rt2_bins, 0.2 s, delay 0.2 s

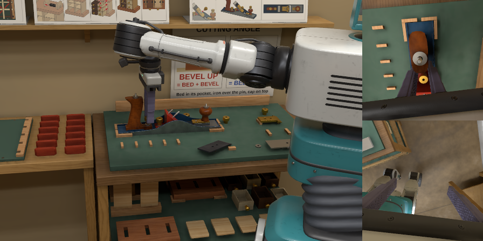R 269 -200 302, 0 0 -100, 0 -100 0, 128. L 291 600 65, 0 0 -100, 85 52 0, 23. Base. Camera -977 162 682, 88 23 -42, 27 -96 4

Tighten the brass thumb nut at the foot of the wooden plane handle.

0 128 128 128 128 128 128 0 128 128 128 128 128 125 179 128 128 128
